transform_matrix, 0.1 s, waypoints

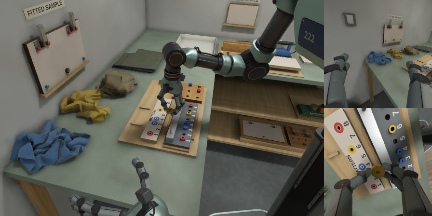R 401 -312 98, 0 0 -100, -75 66 0, 22, tips 0 -22 145, 12 17 146, -12 19 147. L 593 103 229, 63 -77 -7, -77 -63 -5, 126, tips 0 75 145, 12 -74 147, -12 -74 147. Base. Camera 525 388 635, -10 -79 -60, -99 11 3
right matrix: -0.660 -0.752 0.000 0.401 -0.752 0.660 -0.001 -0.312 0.001 -0.001 -1.000 0.098; gripper: 0.022; thumb: 0.000 -0.022 0.145; index: 0.012 0.017 0.146; middle: -0.012 0.019 0.147
left matrix: 0.005 -0.773 0.635 0.593 -0.090 -0.632 -0.769 0.103 0.996 -0.053 -0.072 0.229; gripper: 0.126; thumb: 0.000 0.075 0.145; index: 0.012 -0.074 0.147; middle: -0.012 -0.074 0.147
base: 0.000 0.000 0.000

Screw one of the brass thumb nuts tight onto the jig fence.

right matrix: -0.530 -0.848 0.000 0.406 -0.848 0.530 -0.001 -0.265 0.001 0.000 -1.000 0.098; gripper: 0.008; thumb: 0.000 -0.010 0.141; index: 0.012 0.008 0.143; middle: -0.012 0.010 0.143
left matrix: 0.003 -0.773 0.634 0.593 -0.089 -0.632 -0.770 0.103 0.996 -0.054 -0.071 0.230
